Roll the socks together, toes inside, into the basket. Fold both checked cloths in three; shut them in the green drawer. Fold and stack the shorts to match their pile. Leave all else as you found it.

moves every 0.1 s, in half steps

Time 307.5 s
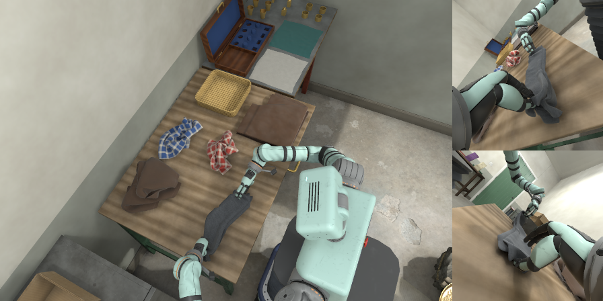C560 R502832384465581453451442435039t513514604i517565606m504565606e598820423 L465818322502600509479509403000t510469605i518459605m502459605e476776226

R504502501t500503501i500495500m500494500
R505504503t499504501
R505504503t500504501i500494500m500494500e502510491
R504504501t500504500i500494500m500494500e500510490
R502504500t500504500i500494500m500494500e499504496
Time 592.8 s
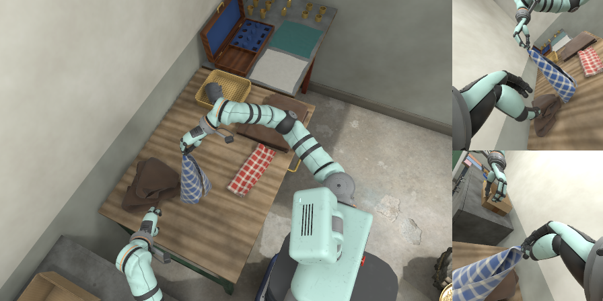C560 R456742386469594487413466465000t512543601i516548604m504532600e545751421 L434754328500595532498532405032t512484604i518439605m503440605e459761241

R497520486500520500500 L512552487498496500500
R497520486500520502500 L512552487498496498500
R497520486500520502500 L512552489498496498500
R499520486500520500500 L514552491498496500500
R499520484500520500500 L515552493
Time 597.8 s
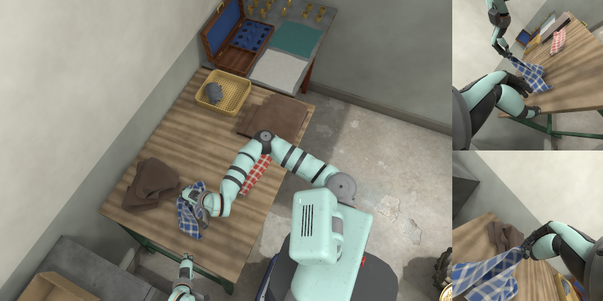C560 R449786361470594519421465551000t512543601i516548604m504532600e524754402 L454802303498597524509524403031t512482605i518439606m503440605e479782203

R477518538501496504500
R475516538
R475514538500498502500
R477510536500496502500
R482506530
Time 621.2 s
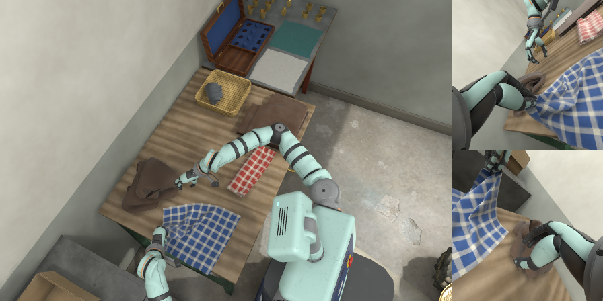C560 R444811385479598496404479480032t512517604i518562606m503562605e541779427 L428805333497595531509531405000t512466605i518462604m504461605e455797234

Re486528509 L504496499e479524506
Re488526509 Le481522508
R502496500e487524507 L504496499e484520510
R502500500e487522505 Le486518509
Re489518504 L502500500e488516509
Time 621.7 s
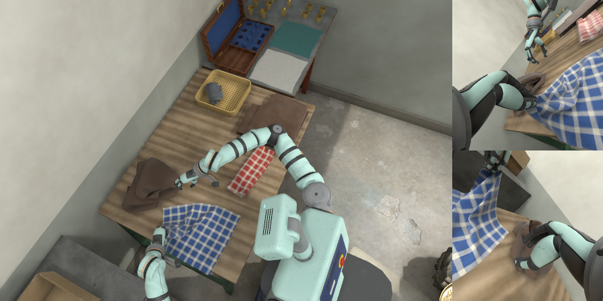C560 R444811385479598496404479480032t512517604i518562606m503562605e538785430 L428805333497595531509531406000t512466605i518462604m504461605e450802235

R502500500 Le491514508
hold
R504496497
hold
hold
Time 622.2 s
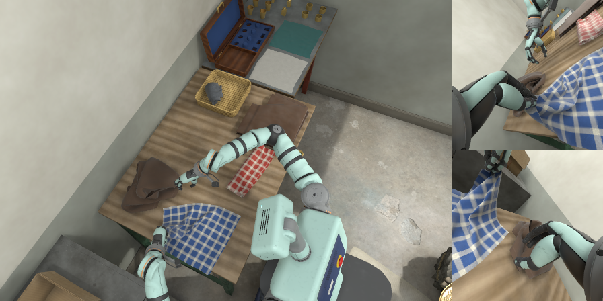C560 R444811385479598496404479480032t512517604i518562606m503562605e538786430 L428805333497595531509531406000t512466605i518462604m504461605e450803235

hold
hold
hold
hold
R492502493500502498500t500504500i500496499m500496500
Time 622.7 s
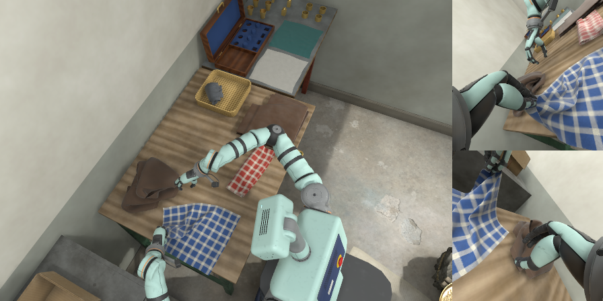C560 R444812385479598496404479481032t512517604i518562606m503562605e538786430 L428805333497595531509531406000t512466605i518462604m504461605e450803235

R481508486499502496500t501507499i499493499m500498500
R469514480501502494500t500501500i500497499
R462518473502502491500t500504500i500497500m500499500
R457522470502502491500t501514497i500491498m500494499
R455526471502504491500t500501500i500499500m500499500
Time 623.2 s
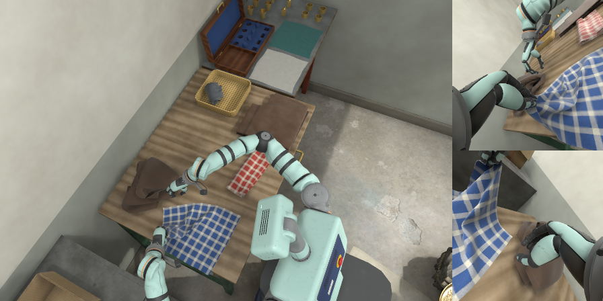C560 R434817378487599497402487483014t513528603i518552604m503556605e527787423 L428805333497595531509531405000t512466605i518462604m504461605e450803235

R455528469500504492500t500496501i500503501m500500501
R455530469502502491500i500506501
R455532469502502489500
R455534469502502489500
R467538478502500491500
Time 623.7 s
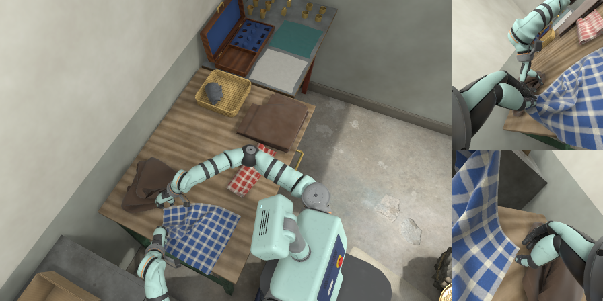C560 R421827370498600499401498484024t513521605i518558605m503558606e512790408 L428805333497595531509531406000t512466605i518462604m504461605e450803235

R483538487503500493500
R495534495
R502528500500500500500
R504516501
hold
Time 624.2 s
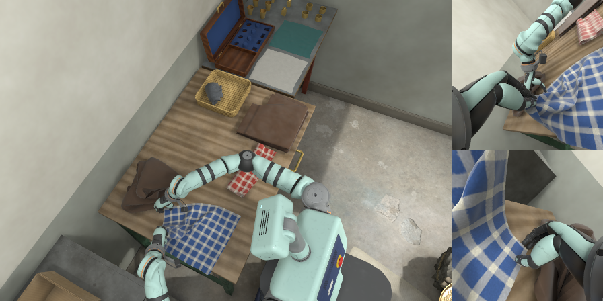C560 R419835369501600500401501484024t513521605i518558605m503558606e509795404 L428805333497595531509531406000t512466605i518462604m504461605e450803235

hold
hold
R506498501
R510500500
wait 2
R504500499
hold
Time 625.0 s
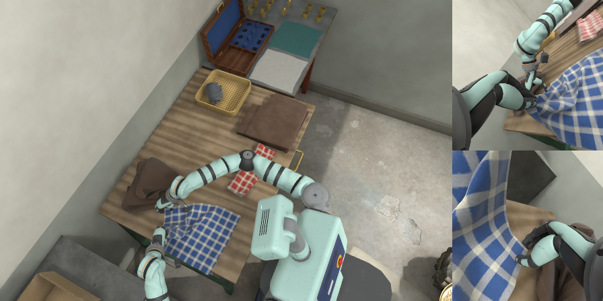C560 R420835369501600500401501484024t512522604i518558605m503558605e510795405 L428805333497595531509531406000t512466605i518462604m504461605e450803235

Rt500499500
Rm500500499
R504502501
hold
R502504500t500498500
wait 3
R505502503t501509499i500494499m500498500
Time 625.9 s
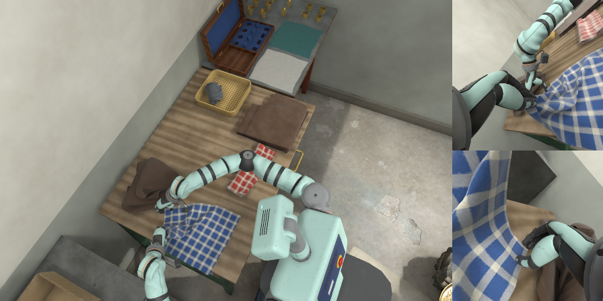C560 R420835368501600500401501484024t512522604i518558605m503558605e510795405 L428805333497595531509531406000t512466605i518462604m504461605e450803235

R509504502t503520494i499487496m500494498
R511504502t504530487i499480492m500490496
R511502502t503526488i499483493m501490496
R511498502t502518491m501493498
R511500502t503518491i500487495
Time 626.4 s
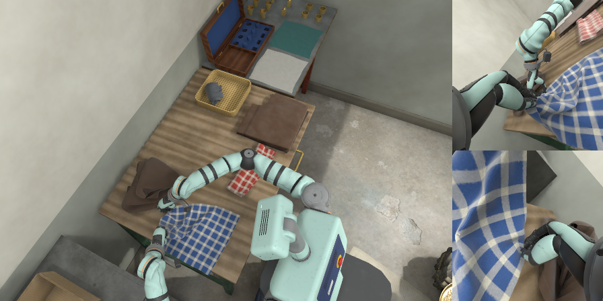C560 R422836369500600500401500484000t513536601i516549603m504548602e511795407 L428805333497595531509531406000t512466605i518462604m504461605e450803235

R511502502t503519490i501485494m500496499
R511504502t503520490i500484494m500495499
R508504500i499483494
R506504501t503520489i498482493m500495499
Rt504521488m500495498
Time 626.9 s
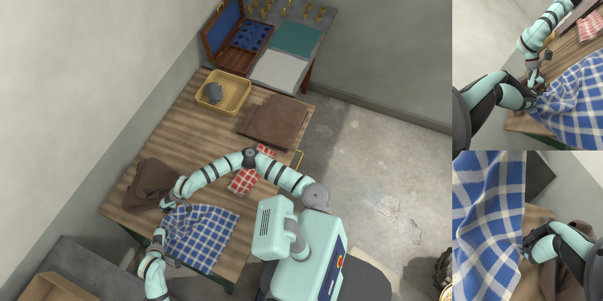C560 R423836369500600499401500484000t513539600i522546604m504546603e512795408 L428805333497595531509531406000t512466605i518462604m504461605e450803235

Rt503521489i496482492m500494498
Ri494485493m500493498
Rt504521489
Rt505522488i496482491m500493497
Rt507519490
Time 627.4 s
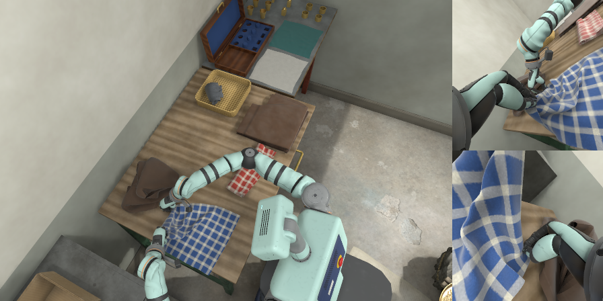C560 R423836369500600500401500484000t511543599i517540602m504544602e512795408 L428805333497595531509531406000t512466605i518462604m504461605e450803235

hold
R506498501t502490505i501508504m500504503
R509490502500502502500t502493505i500505504m500500503
R507490503t502495504i500503503
Rt502497503i500498501m500497501
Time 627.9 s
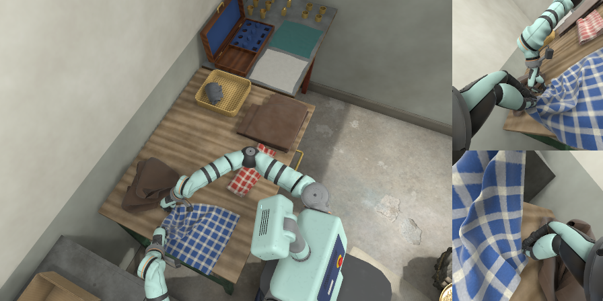C560 R424835369500600500401500485000t511542602i518543605m503545605e512795409 L428805333497595531509531406000t512466605i518462604m504461605e450803235

Rt502499502i500496499m500495500
Ri500495499m500494500
Rm500493499
Rt503509496i498492496m501494496
Rt505524488i497483491m502489493
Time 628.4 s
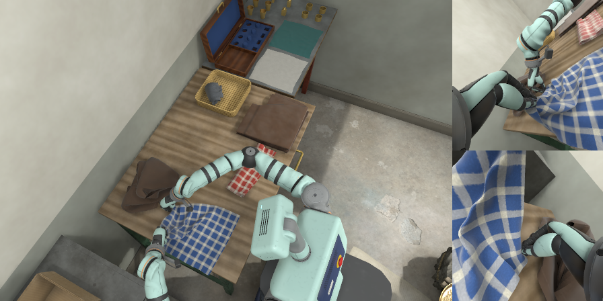C560 R424835369500600500401500485000t511542603i518540604m503542606e512794409 L428805333497595531509531406000t512466605i518462604m504461605e450803235

Rt507532482i496478488m502486492
hold
Rt507528483i497480488m503487493
Rt507529483
Rm502487492
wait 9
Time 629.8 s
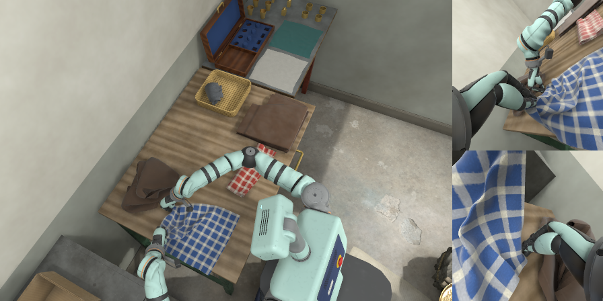C560 R424835369500600500401500485000t511547602i518538604m502540606e512795409 L428805333497595531509531406000t512466605i518462604m504461605e450803235

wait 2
R504492501t506523486i497483490m502490494
R504488501t504505496i499497497m501501498
R502482502500500502500t502480503i500514502m500515500
R502476502t502474503i500521502m500520501
R502474502498498502500t501470504i500521502m500513500
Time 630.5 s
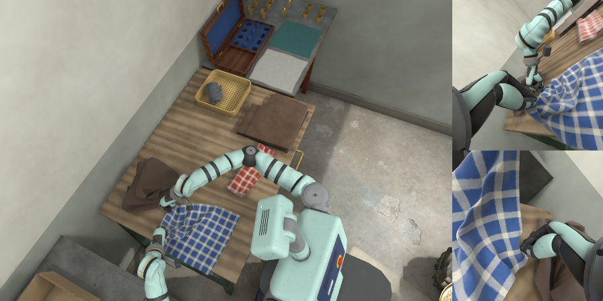C560 R424832370499600500401499485000t510542601i518543603m502552605e513793409 L428805333497595531509531406000t512466605i518462604m504461605e450803235

R502474502m501510500
R502474502500500502500i500507500
R502474502501500504500
R502480502
R503486504
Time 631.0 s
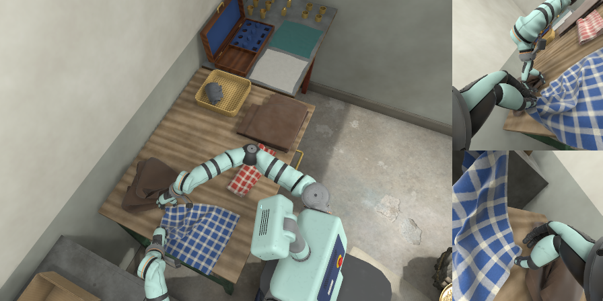C560 R424826370497600500401497484031t512518605i518561605m503562605e513791410 L428805333497595531509531406000t512466605i518462604m504461605e450803235

R502490502
hold
hold
hold
R505514493498504502500
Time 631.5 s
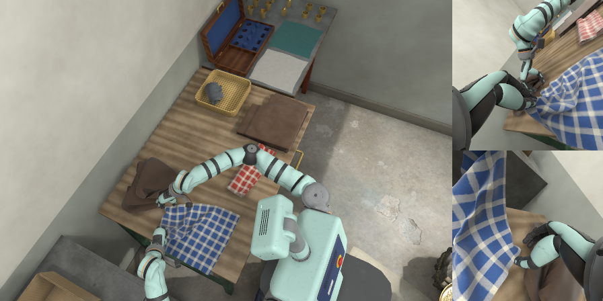C560 R424826370496600499401496485031t512518605i518561605m503562606e513790410 L428805333497595531509531406000t512466605i518462604m504461605e450803235

R506532489499508504500
R505540493500508502500
R504536497
R504522497
R504506499
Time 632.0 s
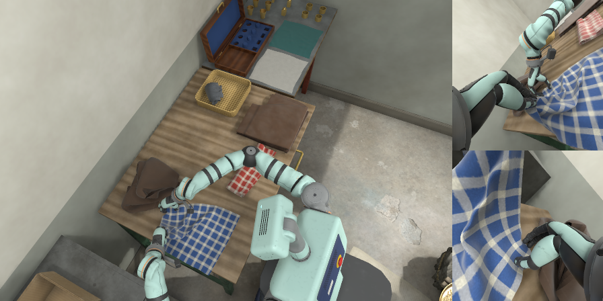C560 R424835369495600499401495489032t512518605i518561605m503562606e513795410 L428805333497595531509531406000t512466605i518462604m504461605e450803235

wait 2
Rt501499500
R502498500
R502500500
R504502499
hold
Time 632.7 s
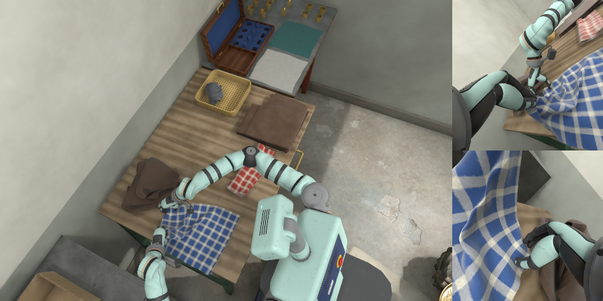C560 R424835368495600500401495489032t512517605i518561605m503562606e513795410 L428805333497595531509531406000t512466605i518462604m504461605e450803235

Rt501499500
R502502502
hold
R502502500t501498500
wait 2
Rt501500501i500498500m500498500
R506502501t501503501i500495500m500494500
R511502502t501504501i500495500
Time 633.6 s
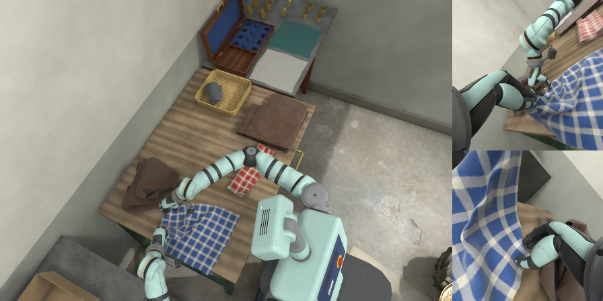C560 R425835368495600500401495489026t512519604i518558605m503558606e513795410 L428805333497595531509531406000t512466605i518462604m504461605e450803235

R511504502t501504500i500495500m500494500
R509504502t501504500i500495500m500494500
R508504500t501504500i500495500m500494500
R508502500i500494500m500494500
R509504502t501503501i500494500m500494500
